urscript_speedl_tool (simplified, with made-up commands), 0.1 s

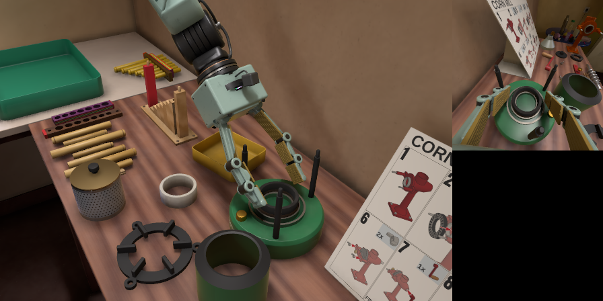R 99 510 601, 46 69 -56, -77 0 -64, 100. Camera 1397, 0 58 82, 100 0 0

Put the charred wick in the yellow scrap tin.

speedl(in_tool([-0.025, 0.002, 0.020, 0.00, 0.00, 0.00]), a=5)
rq_move(110)
